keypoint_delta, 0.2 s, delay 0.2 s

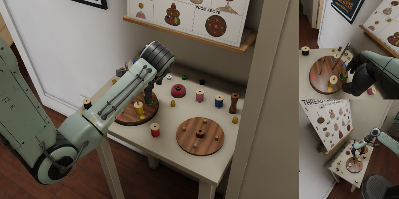R -58 693 743, -8 100 1, -2 -1 100, 41, tips 20 26 148, 31 86 150, 8 86 150, -13 48 79. Camera 800, -5 70 71, 100 8 0

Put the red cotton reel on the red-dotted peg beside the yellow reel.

R490521433548500498530501506t500500500i500500500m500500500r500500501
